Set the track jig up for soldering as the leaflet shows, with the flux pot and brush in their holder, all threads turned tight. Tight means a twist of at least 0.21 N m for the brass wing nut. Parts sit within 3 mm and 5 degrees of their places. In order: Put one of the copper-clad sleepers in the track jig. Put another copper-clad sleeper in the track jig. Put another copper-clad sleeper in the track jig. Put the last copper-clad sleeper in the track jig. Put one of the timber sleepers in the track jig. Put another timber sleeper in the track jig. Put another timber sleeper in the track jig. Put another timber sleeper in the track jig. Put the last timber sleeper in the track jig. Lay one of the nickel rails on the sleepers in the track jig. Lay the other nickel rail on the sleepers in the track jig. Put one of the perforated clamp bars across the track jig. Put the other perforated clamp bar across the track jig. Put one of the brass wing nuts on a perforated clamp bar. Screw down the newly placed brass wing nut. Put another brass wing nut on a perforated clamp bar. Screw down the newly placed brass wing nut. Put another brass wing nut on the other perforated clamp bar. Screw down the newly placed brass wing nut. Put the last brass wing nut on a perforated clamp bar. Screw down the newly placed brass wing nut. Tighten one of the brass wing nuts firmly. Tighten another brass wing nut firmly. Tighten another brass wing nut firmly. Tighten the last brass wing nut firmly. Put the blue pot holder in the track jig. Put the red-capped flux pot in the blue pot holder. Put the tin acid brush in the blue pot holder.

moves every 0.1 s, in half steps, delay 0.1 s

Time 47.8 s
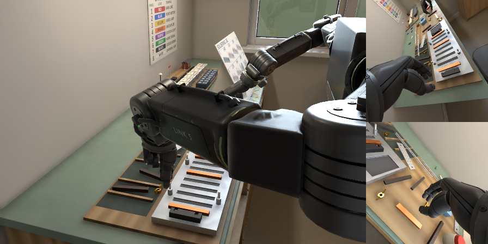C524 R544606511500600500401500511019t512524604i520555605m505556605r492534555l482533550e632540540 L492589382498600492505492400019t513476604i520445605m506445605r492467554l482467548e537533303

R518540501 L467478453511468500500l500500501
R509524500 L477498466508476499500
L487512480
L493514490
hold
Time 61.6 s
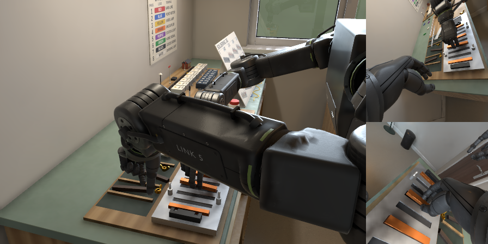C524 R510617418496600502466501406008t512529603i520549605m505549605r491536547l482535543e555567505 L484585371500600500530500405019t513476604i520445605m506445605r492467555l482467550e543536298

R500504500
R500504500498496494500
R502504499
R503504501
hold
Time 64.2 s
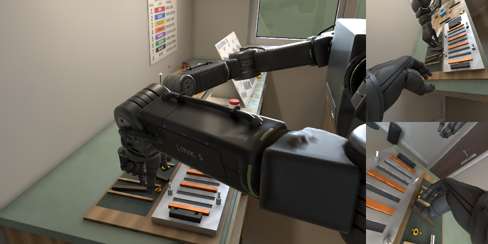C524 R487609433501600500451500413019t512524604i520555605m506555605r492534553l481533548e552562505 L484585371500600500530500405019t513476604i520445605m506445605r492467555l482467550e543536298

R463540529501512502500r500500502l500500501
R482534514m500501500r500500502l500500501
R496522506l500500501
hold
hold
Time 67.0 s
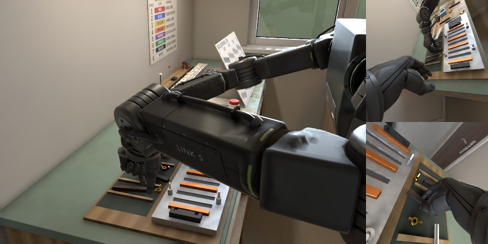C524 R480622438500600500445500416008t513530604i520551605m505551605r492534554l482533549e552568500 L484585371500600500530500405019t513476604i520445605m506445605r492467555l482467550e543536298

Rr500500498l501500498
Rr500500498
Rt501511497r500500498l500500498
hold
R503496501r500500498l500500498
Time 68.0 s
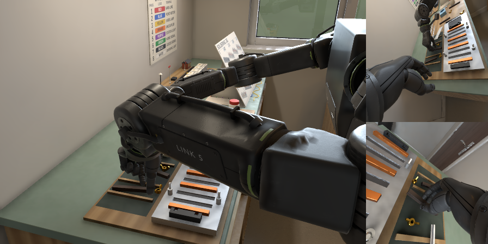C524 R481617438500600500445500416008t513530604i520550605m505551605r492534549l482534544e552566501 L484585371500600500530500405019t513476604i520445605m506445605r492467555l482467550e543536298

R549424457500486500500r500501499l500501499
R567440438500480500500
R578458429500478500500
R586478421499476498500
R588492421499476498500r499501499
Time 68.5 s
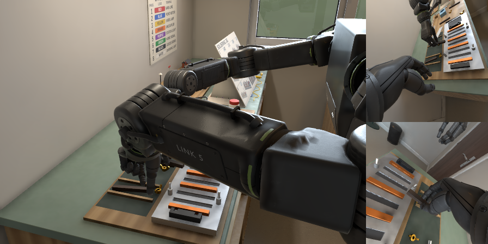C524 R492604427499600500455500411008t513530604i520550605m505551605r492535548l482535543e551560504 L484585371500600500530500405019t513476604i520445605m506445605r492467555l482467550e543536298

R585514424499476498500e490510478
R578536429499478498500
R558554449499484498500
R539560468
R520552485
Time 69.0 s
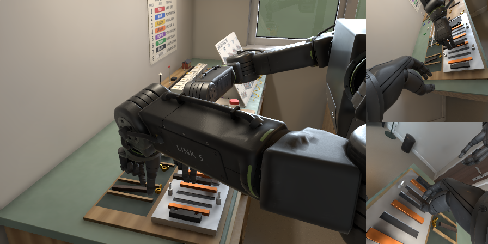C524 R507610413500600500468500405008t513530604i520550605m505551605r491536547l481535542e550563500 L484585371500600500530500405019t513476604i520445605m506445605r492467555l482467550e543536298

R511538495500498500500
R504520500
hold
R503502501
hold
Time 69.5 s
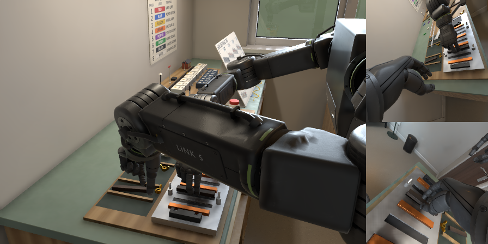C524 R508616412500600500470500405008t513530604i520550605m505551605r491536547l481535542e551567498 L484585371500600500530500405019t513476604i520445605m506445605r492467555l482467550e543536298

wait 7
R502500499
R500502500499500498500
R500504500
R502504499
R503506501
R503506501
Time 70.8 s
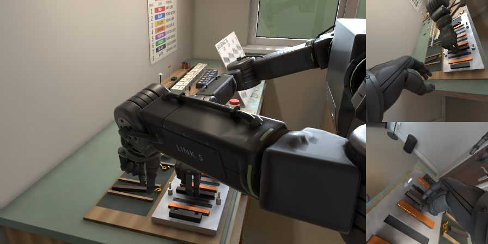C524 R508617411501600500470501405008t513530604i520550605m505551605r491536547l481535542e551567498 L484585371500600500530500405019t513476604i520445605m506445605r492467555l482467550e543536298

hold
Rt500510497
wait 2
Rt500505498i500497499m500497499
Rt501500500i500501500m500501500
Rt500499500
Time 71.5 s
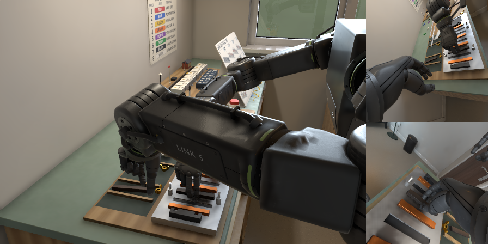C524 R508618411501600500470501405008t512529605i520550605m505551605r491536547l481535542e551568498 L484585371500600500530500405019t513476604i520445605m506445605r492467555l482467550e543536298

Rt500499500i500502500m500502500
Rt500498500i500502500m500502500
Rt500498500i500502500m500502500
Rt500498500m500501500
Rt500498500m500499500
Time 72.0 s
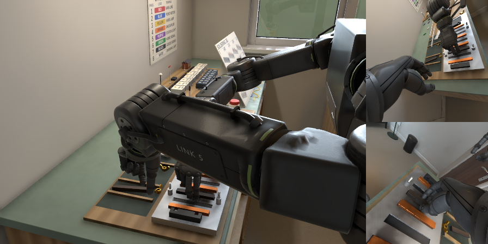C524 R508618411501600500470501405013t513528605i520553605m505553605r491536547l481535542e551568498 L484585371500600500530500405019t513476604i520445605m506445605r492467555l482467550e543536298

Rt500498500m500499500
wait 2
R503480503t500501500
R504460509t500498500i500503500m500503500
R508444538t500497500i500502500r500500501l500499501
R509444572r500498505l501498504
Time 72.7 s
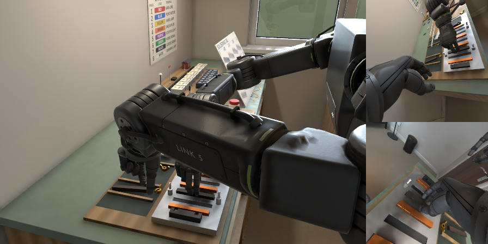C524 R508616412501600500470501405015t512526604i520554605m505553605r491536547l481535542e551567498 L484585371500600500530500405019t513476604i520445605m506445605r492467555l482467550e543536298

R513458606r500499504l500499503
R515474626500498500500r501498504l501499505e556476589
R517488634r501498503e568480591
R516496639500498500500r500499503l501499503e571482583
R516498639500498500500
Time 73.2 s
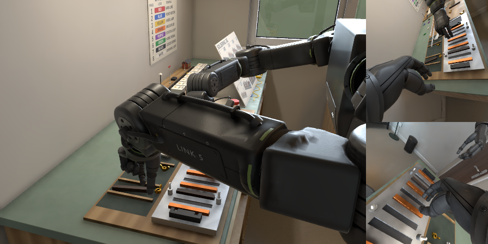C524 R510608434500600500470500405020t512523604i520556605m505556605r492533553l482533548e559562514 L484585372500600500530500405019t513476604i520445605m506445605r492467555l482467550e543536298

R517500641l500500501
R518500643500498500500r500501501l500500501
R518502643
R515500642500496500500
R517500641r500500501
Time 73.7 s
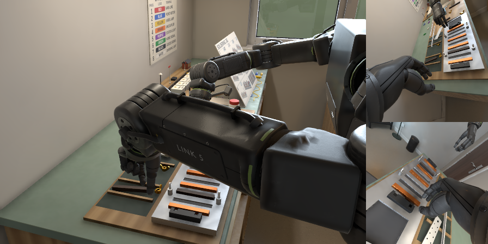C524 R513608460500600500471500404020t512523604i520556605m505556605r492534555l482533550e576559529 L484585371500600500530500405019t513476604i520445605m506445605r492467555l482467550e543536298

R517500641e563482534
R517502641502498499500e556480528
R517506641
R515514635
R514528614500498500500
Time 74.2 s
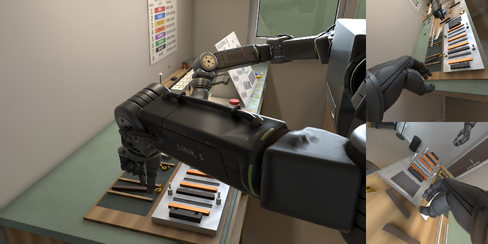C524 R516608492500600500473500404020t512523604i520556605m505556605r492534556l482533550e589556536 L484585372500600500530500405019t513476604i520445605m506445605r492467555l482467550e543536298

R510538585
R507540551
R505534526
R504520509
hold
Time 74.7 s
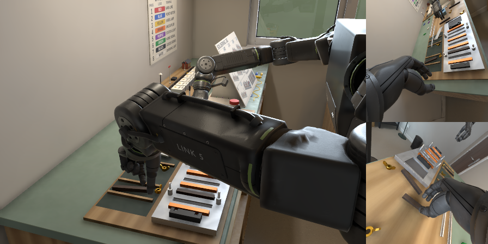C524 R518616506500600499474499403020t512523604i520556605m505556605r492534556l482533550e593558537 L484585372500600500530500405019t513476604i520445605m506445605r492467555l482467550e543536298

hold
R502500499
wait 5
R501498497
hold
hold
hold
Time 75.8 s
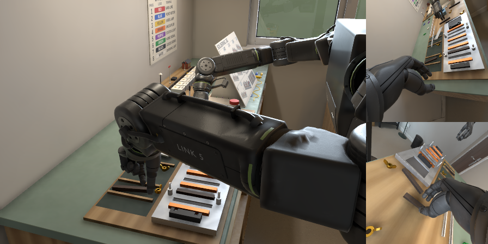C524 R518616506500600500474500403020t512523604i520556605m505556605r492534556l482533550e593558536 L484585372500600500530500405019t513476604i520445605m506445605r492467555l482467550e543536298

hold
R503506501
R503514501
R502524499
R502528499
R502526499
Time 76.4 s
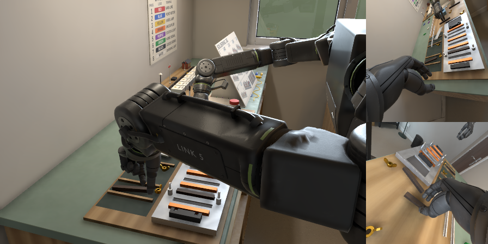C524 R518618506500600500474500404020t512523604i520556605m505556605r492534556l482533550e593559536 L484585372500600500530500405019t513476604i520445605m506445605r492467555l482467550e543536298

R502518499
hold
hold
hold
Rt500505500i500495500m500495500
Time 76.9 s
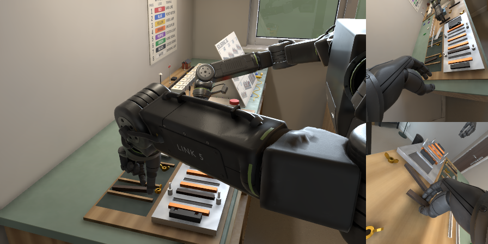C524 R517622506500600500474500404020t512523604i520556605m505556605r492534556l482533550e592561535 L484585372500600500530500405019t513476604i520445605m506445605r492467555l482467550e543536298

hold
Rt500505500i500494500m500495500
Rt500505500i500495500m500496500
Rt500503499i500498499m500498499
R503500501t501507497i499497498m500497498r500500498l500500498
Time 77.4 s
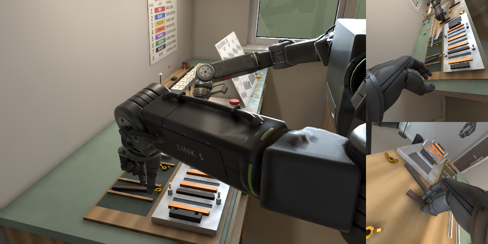C524 R517622506500600500474500403010t512528605i520550606m505550606r492534556l482533550e592561535 L484585372500600500530500405019t513476604i520445605m506445605r492467555l482467550e543536298

Rt501512496i499495498m500495498
Rr500500497l501500498
Rt501510497m499495498l501501498
Ri499494498r500500498
Rr500500498l500500498
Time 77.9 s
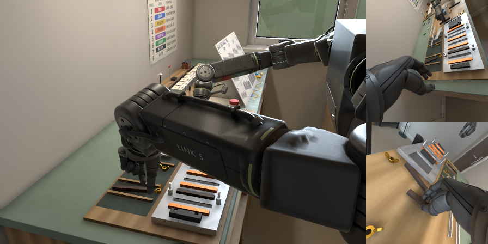C524 R518622506500600500474500403008t513529604i520550605m505550605r492534553l483533547e592561535 L484585372500600500530500405019t513476604i520445605m506445605r492467555l482467550e543536298

Rr500500498l500500498
hold
Rr500500498l500500498
R502496499
R502486499
R501472497r500501498l500501499
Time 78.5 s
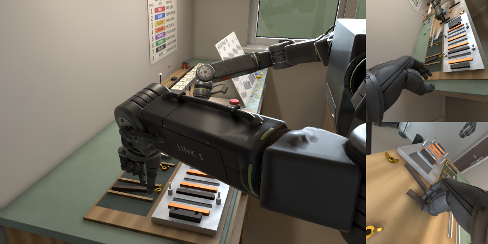C524 R518622506500600500474500403008t513529604i520550605m505550605r492534549l482533544e592561535 L484585372500600500530500405019t513476604i520445605m506445605r492467555l482467550e543536298

R500452485
R501436467e499472507
R498436435
R497446408
R494464385500502500500r499501499l500501499 L502500499
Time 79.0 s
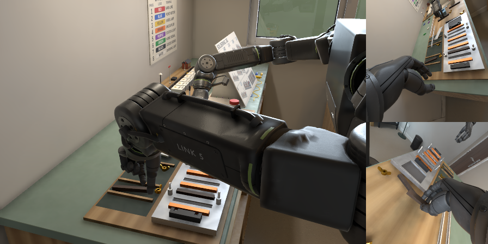C524 R517612500500600500474500404008t513529604i520550605m505550605r492534548l482534543e593557537 L484585372500600500530500405019t513476604i520445605m506445605r492467555l482467550e543536298

R494476376
R495484372
R495488372498502501500e447504477
R495490372
R495490372498502501500
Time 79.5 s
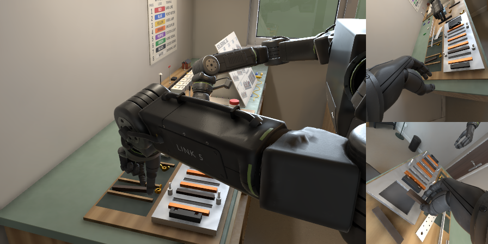C524 R515608474500600501472501404008t513529604i520550605m505550605r491535547l481535542e585557534 L484585372500600500530500405019t513476604i520445605m506445605r492467555l482467550e543536298

R496490369
R496490369498502501500
R495490372
R495494372500502500500
R494506374e428512433
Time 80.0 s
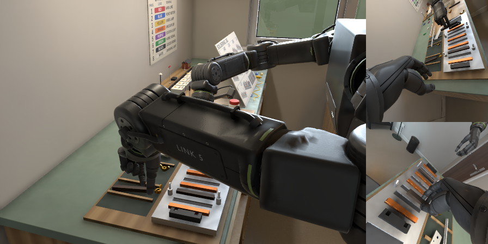C524 R514606447500600500471500404008t513529604i520550605m505550605r491535547l481535542e570559525 L484585371500600500530500405019t513476604i520445605m506445605r492467555l482467550e543536298

R497522382498504501500e435518430
R497540408
R500554439499502503500
R502550469
R503540488
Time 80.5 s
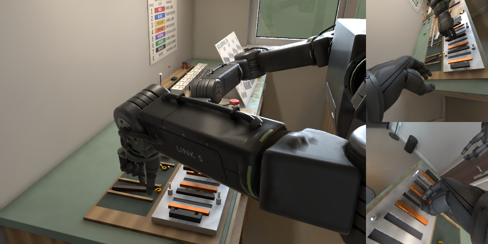C524 R512611427501600500470500405008t513529604i520550605m505550605r491535547l481535542e558563512 L484585371500600500530500405019t513476604i520445605m506445605r492467555l482467550e543536298

hold
R503510501
hold
hold
hold
Rt500510497r500501500
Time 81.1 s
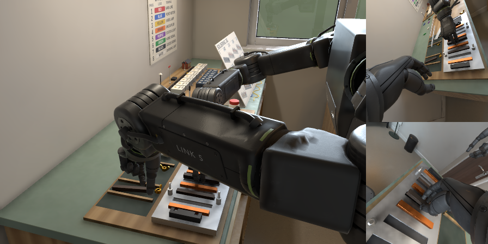C524 R512616426500600500470500405008t513529604i520550605m505550605r491535547l481535542e558566510 L484585371500600500530500405019t513476604i520445605m506445605r492467555l482467550e543536298

hold
hold
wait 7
R503500501
R504502500500502500500
R504504500
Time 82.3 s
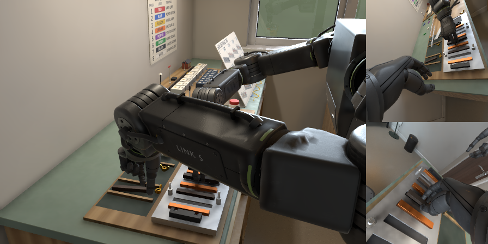C524 R512617426500600500470500405008t512529604i520549605m505550605r491536547l481535542e558566510 L484585371500600500530500405019t513476604i520445605m506445605r492467555l482467550e543536298

R504506500
R503506501
R503506501
R503504501
hold
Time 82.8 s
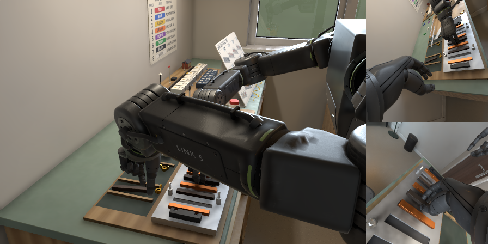C524 R513618426500600500469500405008t512529604i520549605m505550605r491536547l481535542e559567510 L484585371500600500530500405019t513476604i520445605m506445605r492467555l482467550e543536298

hold
Rt501508498i499496499m500496499
Rt500503499i500498499m500499499
R503500501t500499500i500501500m500501500
Rt500499500i500501500m500501500
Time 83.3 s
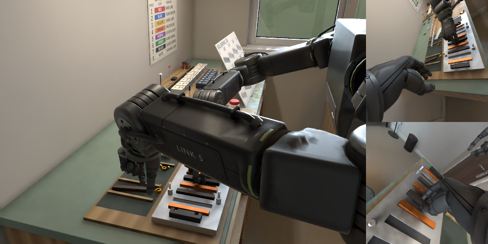C524 R513618426500600500469500405008t512529604i520550605m505550605r491536547l481535542e559567510 L484585371500600500530500405019t513476604i520445605m506445605r492467555l482467550e543536298

Rt500498500i500502500m500502500
Rt500498500
Ri500502500
hold
hold
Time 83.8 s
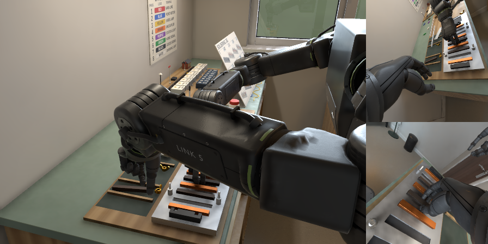C524 R513618426500600500469500405012t512527604i520552605m505552605r491536547l481535542e559567510 L484585371500600500530500405019t513476604i520445605m506445605r492467555l482467550e543536298

Rt500499500
Rt500498500
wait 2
R503480503i500501500m500501500
R504460509t500497500i500504500m500504500
R514444538500502500500t501498500i500503500m500503500r500499502l500499502
R526444570500504500500r500499503l500499503
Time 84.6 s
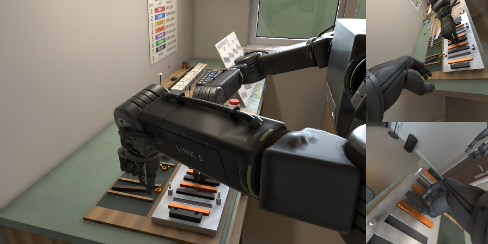C524 R513615426500600500469500405018t512524604i520555605m505555605r491536547l481535543e559566511 L484585371500600500530500405019t513476604i520445605m506445605r492467555l482467550e543536298

R537458602500506500500r500497504l501498505
R545474620500508500500r500499505l500499503e585470585
R547488630500508500500l500500502e600472585
R549496634500508500500r500501503l500500501e608472578
R550498635500508500500r500500502l501500501
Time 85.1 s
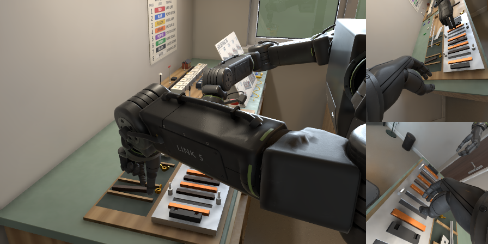C524 R520608448499600500464500407020t512523604i520556605m505555605r491534553l481534547e572560526 L484585372500600500530500405019t513476604i520445605m506445605r492467555l482467550e543536298

R550500635501508497500r500500502l501500501
R550500635501508497500l500500501
R550500635501508497500l500500501
R550500635500508500500
R550502635500508500500
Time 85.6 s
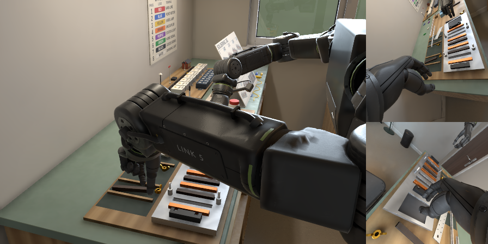C524 R530608476500600500459500409020t512523604i520556605m505555605r491534555l482533549e596555538 L484585372500600500530500405019t513476604i520445605m506445605r492467555l482467550e543536298

R550502635500508500500
R548500636502508499500
R548500636502508499500
R549500634502508499500
R549500634501508497500
